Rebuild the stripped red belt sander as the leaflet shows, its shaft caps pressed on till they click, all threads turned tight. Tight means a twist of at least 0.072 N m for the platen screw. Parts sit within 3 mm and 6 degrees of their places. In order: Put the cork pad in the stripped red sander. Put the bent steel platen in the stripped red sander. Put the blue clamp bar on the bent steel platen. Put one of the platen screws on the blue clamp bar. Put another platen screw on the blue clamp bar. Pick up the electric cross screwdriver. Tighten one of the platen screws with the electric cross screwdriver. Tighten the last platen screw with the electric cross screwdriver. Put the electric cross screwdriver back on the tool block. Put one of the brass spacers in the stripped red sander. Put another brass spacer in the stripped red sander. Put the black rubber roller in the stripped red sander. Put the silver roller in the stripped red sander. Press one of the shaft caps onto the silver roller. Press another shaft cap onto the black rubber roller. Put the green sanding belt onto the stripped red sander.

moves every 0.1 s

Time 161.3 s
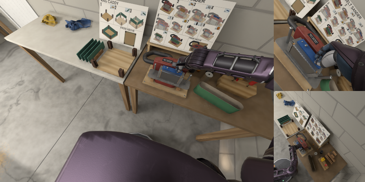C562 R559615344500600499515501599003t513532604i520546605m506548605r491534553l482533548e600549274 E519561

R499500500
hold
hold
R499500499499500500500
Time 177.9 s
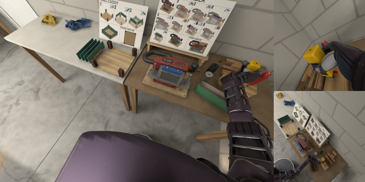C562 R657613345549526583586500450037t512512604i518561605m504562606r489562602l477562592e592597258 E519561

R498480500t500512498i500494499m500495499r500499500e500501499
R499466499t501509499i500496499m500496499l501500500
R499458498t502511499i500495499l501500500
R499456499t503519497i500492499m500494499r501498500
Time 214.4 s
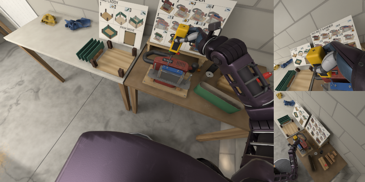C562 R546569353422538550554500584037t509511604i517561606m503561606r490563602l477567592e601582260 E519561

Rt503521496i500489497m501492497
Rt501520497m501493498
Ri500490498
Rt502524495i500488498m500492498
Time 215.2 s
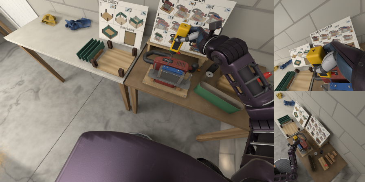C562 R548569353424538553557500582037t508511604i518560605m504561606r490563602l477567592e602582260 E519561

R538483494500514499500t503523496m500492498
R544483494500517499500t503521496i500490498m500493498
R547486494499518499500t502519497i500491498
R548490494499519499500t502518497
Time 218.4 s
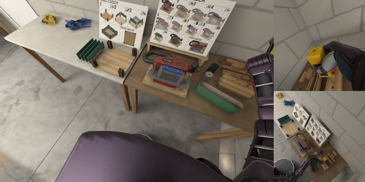C562 R660594344541547578589497455037t506511604i517560606m503561606r490563602l477567592e603583256 E519561

Rt504520497i500491498m500493498
Rt504518497i500492498
R498497499t503516498i500493498m501494498
Rt503517498
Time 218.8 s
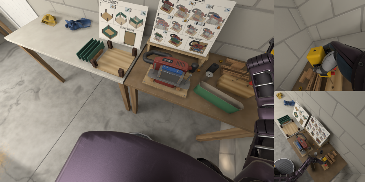C562 R660594344541547578589497455037t507511604i517561606m503561606r490563602l477567592e603583256 E519561

Rt503521496i500490498m500492498
Rt504528494i500487497m500491498r500497499
Rt505531492i499485496m500490497r500496499
hold
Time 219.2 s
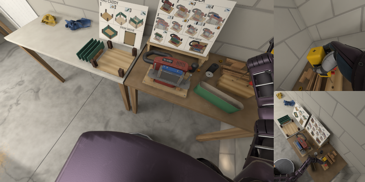C562 R660594344541547578589497455037t506511604i518560605m504561606r490563602l477567592e603583256 E519561

R497499500t505529494i499487497r500497500
R494501501501500502500t504527494i500487497
R493503501t504524495i500489497m500491497
R495505500501500502500t504520497i500491498m500493498
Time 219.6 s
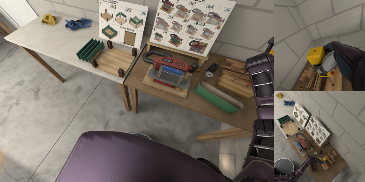C562 R659595345541547579589499455037t506511604i517560605m503561606r489563602l477567592e603584257 E519561

R497505500t503517498i500492499
R498505499t503515498i500493499m500494498r500498499l500501500
R498503499
Rt503517497
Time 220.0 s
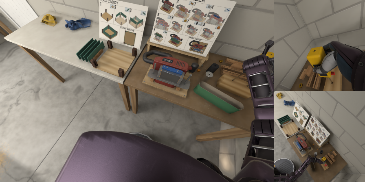C562 R659598345540547579589500455038t507511604i517560606m503561606r489563602l477568592e602585257 E519561

Rt503522496i500490498m501493498
Rt504526495i500488497m501491498
Rt504529493i500486496m501490497r501497500
R499502499m500490497
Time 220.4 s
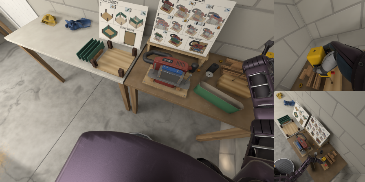C562 R659598345540547579589500455037t506511604i518560605m504561606r490563602l477568592e602585257 E519561

R499511499t505528494i500487497
R498519499t505527494
R498523499t504526495i499488497m500491497r500497499
R499520499t504522496i499490498m500492498
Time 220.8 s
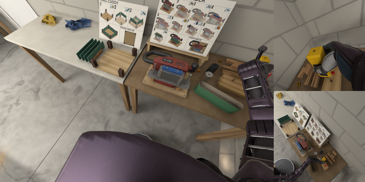C562 R659605345540547579589500455037t506511604i518560606m504561606r490563602l477568592e600587257 E519561

R499517499t504520497i499491498m500493498
R498513499t503518497i500492498r500498500l500501500
R498509499t503517498r500499500e499501501
R498504499t503518497e501499500
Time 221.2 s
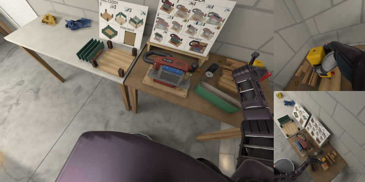C562 R659612345540547579589500455037t507511604i517560605m503561606r490563602l477569592e599589258 E519561

R499500499t504523496i500490498m500492498r500498500
Rt504527494i500488497m500491497r500497499
Rt504529493i500487497
Rm501490497
Rt502516498i500492499m501495499r500498500
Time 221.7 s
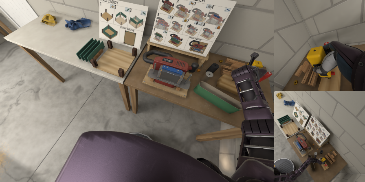C562 R659612345540547579589500455037t507512604i518560605m503561606r490563602l477569592e599589258 E519561

Rt500501500i500499500m500499500r500500501
Rt500498500i500502500m499502500r500502500l500502500
Rt500496500i500504500m499504500r500504500l500504500
Rt502492499i500511499m500512499r500509500l500508498
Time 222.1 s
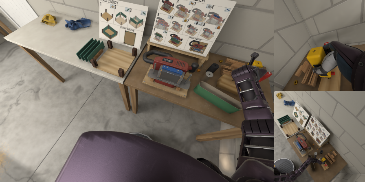C562 R659612345540547579589500455042t506509604i518563606m503564606r490565602l477572592e599589258 E519561

Rt504489500i500514500m500514499r500511500l500509498
Rt505495500i500510500m500510499l500504499
Rt504500501m500504500l500500501
R497497496l500498501
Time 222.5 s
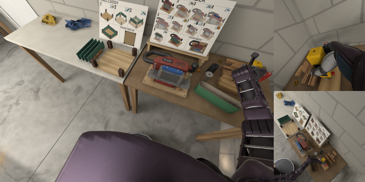C562 R659612345540547579589500455062t511501604i518575606m503576605r490576602l477579590e599589258 E519561

R493493489
R490489482
R489488479
R489487480
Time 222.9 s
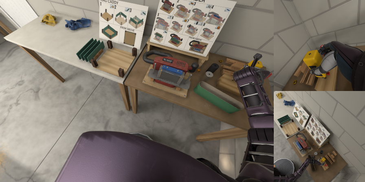C562 R656608339540547579589500454061t512503605i518575606m503576606r490576602l477577591e602590250 E519561

R490485483m500499500
R491481485
R492478486e510491485
R494481489e508491489
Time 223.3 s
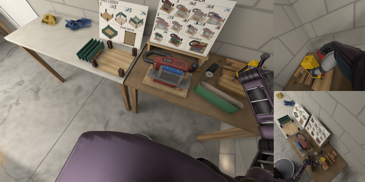C562 R652601333540547579589500454060t512503605i518575606m503576606r490576602l477577591e606588243 E519561

R496490495
R498497499
hold
hold
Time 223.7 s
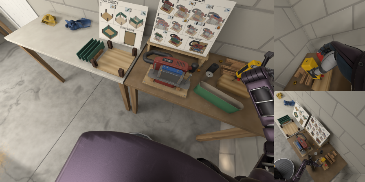C562 R652599332540547579589500455060t512503605i518575606m503576606r490576602l477577591e607587242 E519561

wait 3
R500500500
hold
R499499500
hold
hold
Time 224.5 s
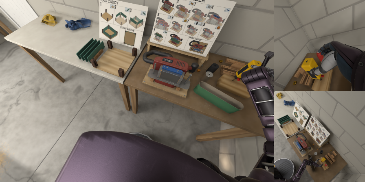C562 R652599332540547579589500455060t512503605i518575606m503576606r490576602l477577591e607587242 E519561

Rt500499500i499502500m500497499
Rt501495500i498506500m500484493r500489498l501496501
Rt501490499i497510499m501466476r501468486l503475500
Rt500489498i496511498m502466463r502460465l506457484
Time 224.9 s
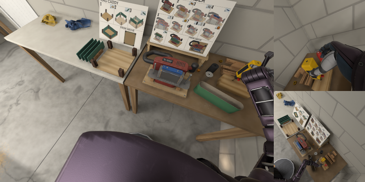C562 R652599332540547579589500455058t513496604i516583605m505549591r490553595l479561593e607587242 E519561

Rt500491498m501479469r501472460l504462464
Rt500495499m500494482r501489469l502482461
Rm501498494l499499476
Rm500500496l500501493
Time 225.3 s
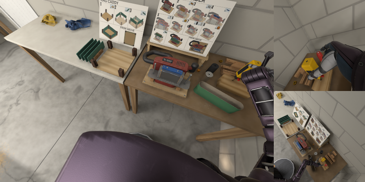C562 R652599332540547579589500455061t513489603i513589604m505536565r491533557l481533552e607587242 E519561

Rr500500498l501500498
R501499495499500500500t500514502i500487502l501500498
R507499482497499501500t500517502i500483502m500500499
R513498468494498503500t500515501i500485501
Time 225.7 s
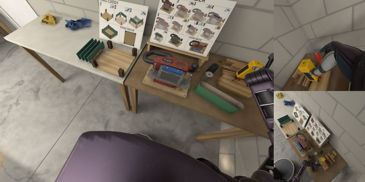C562 R654599327539550578589500455041t513502605i513575606m505537563r491533556l482533551e608586239 E519561

R519497457492497504500t500510500i500490500
R522497452491497504500t500510500i500491500
R522497451490497504500i500492499m500500499r500500499l500500499e514462455
R522497450489496505500t500500499i500499500m501500500r500501500
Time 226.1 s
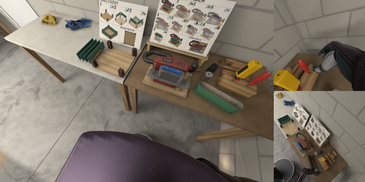C562 R663599308532562572591500459025t513513605i513564605m505537562r491533555l482533550e614575222 E519561

R522497451489496505500t500501500i500497500
R523497450490497504500t501516497i502483496m500500499r500500499l500500499
R523497450490497504500t500502500i500497500m499500500r500499500l501500500
R523497450489497504500t500499500i499505500l500500501
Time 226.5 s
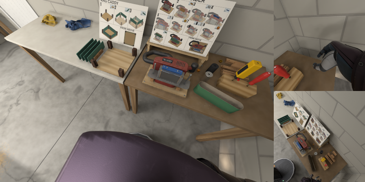C562 R673599287525573564593500464015t513519604i514557604m505536562r491533555l482533549e616554207 E519561

R523497451489496504500m500500501r500500501
R523498451489496504500
R523498451489497504500i500501500
R521498453490497503500
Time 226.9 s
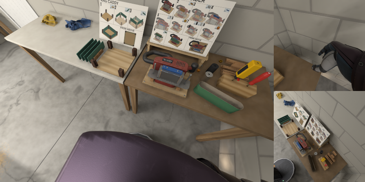C562 R683598266517583553595500469024t513514604i513565605m505536563r491534556l482533550e613536203 E519561

R518497461491498502500
R512497472493498502500
R506499485
hold
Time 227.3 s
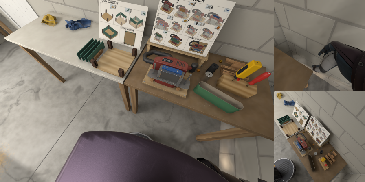C562 R687598256514587547596500472024t513514604i513565605m505536563r491534556l482533550e611530203 E519561

hold
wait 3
R498500501
R498501501
hold
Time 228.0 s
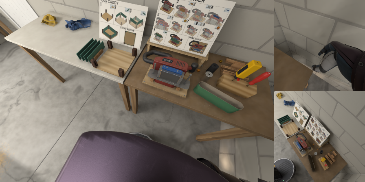C562 R687598256514587547596500471024t513514604i513565605m505536563r491534556l482533550e612530203 E519561

R498500501
hold
hold
B503498505
B511494516
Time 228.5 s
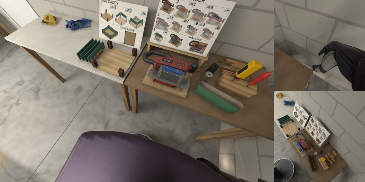C562 R687598256514587547596500471024t513514604i513565605m505536563r491534556l482533550e612530203 E519561

B523490531
B533485545
B542482557
B549479566
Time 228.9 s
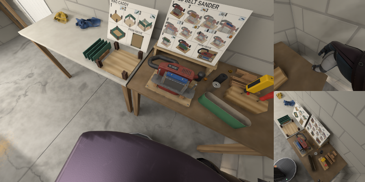C562 R687598256514587547596500471024t513514604i513565605m505536563r491534556l482533550e612531204 E519561

B553478572
B555477575
B556477576
B554477573
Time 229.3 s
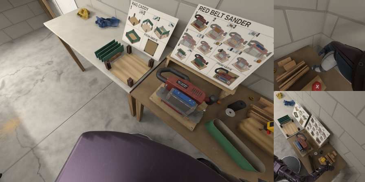C562 R687598256514587547596500471024t513514604i513565605m505536563r491534556l482533550e611530203 E519561

B548479566
B542482557
B533486544
B523490531
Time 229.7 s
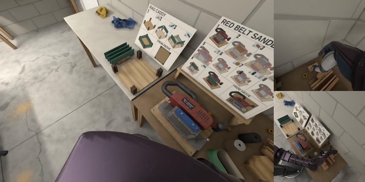C562 R686599256514588546596500471024t513514604i513565605m505536563r491534556l482533550e610530202 E519561

B512494517
hold
hold
hold
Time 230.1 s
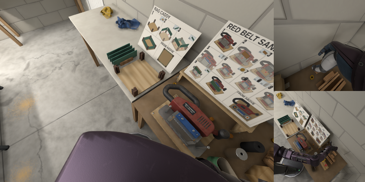C562 R687598256514587547596500471024t513514604i513565605m505536563r491534556l482533550e611530203 E519561

hold
hold
hold
hold
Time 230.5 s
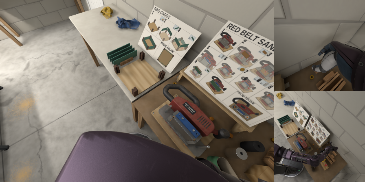C562 R687598256514587547596500471024t513514604i513565605m505536563r491534556l482533550e611530203 E519561

R498501500499500500500t500501500
R498513500496500501500t500504500i500497500l501500499
R499528501493500502500t501510499i501491499m500500498r500500498l501500498
R499541502489500503500t499500500i500499500m500500499r500500499l501500500
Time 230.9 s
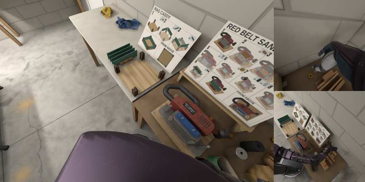C562 R687604256513590542596500471019t513518604i513561605m505536562r491534555l482533550e613534204 E519561

R499548502487500504500t500497500i500502500m500500501r500501500
R499550502486500504500m500500501r500500501l500500501
R499550501487500503500
R498548500488500503500
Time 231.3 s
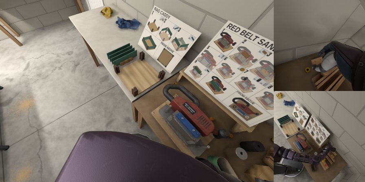C562 R687622256507596527596500472022t513515604i513563605m505536562r492534555l482533550e615557207 E519561

R498546501490500502500
R498540502494500501500
R498533502
R499523501
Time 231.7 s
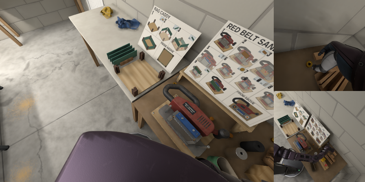C562 R686642256504599515596501472023t513515604i513563605m505536562r492534556l482533550e613575213 E519561

R499515500
R499509500
R499505500
R499502500
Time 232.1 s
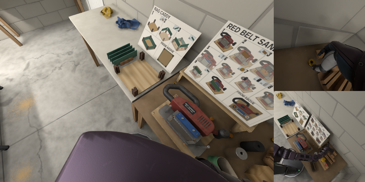C562 R686647256504599515596500472023t513515604i513563605m505536562r492534556l482533550e612579215 E519561

hold
hold
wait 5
R499498500
hold
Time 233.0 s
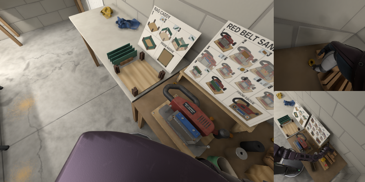C562 R686647256505599515596500472023t513515604i513563605m505536562r492534556l482533550e612579215 E519561

hold
hold
R499507501
R500514501499500500500
R500516502
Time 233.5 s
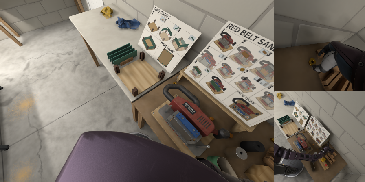C562 R687650256504599515596500472023t513515604i513563605m505536562r492534556l482533550e611581217 E519561

R500514502
R500513502
R499511502
R499506501
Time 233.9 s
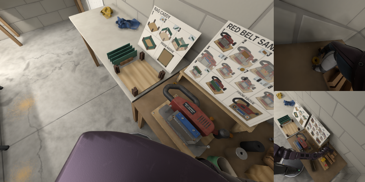C562 R687655257504599515596500472023t513515604i513563605m505536562r492534556l482533550e610585223 E519561

hold
hold
Rt500505500i500496500
hold
Rt500505500i500496500
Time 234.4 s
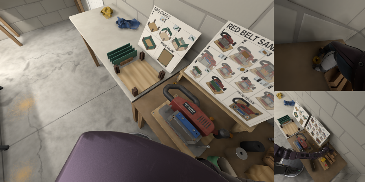C562 R687656257504599514596500472018t513518604i513561605m505536562r492534556l482533550e610586223 E519561

Rt500504500i500496500
Rt500504500
Rt499500500i500501500
Rt500511497i501490497m500500499r500500499l500500499
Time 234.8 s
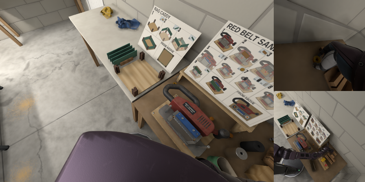C562 R687656257504599515596500472014t513521604i513558605m505536562r492534556l482533550e610586223 E519561

Rt502525491i503475491m500500497r500500498l500500498
Rt505537481i506464481r500500497
Ri507466482m500500497l501500498
Rt505536482m500500497r500500498l501501498
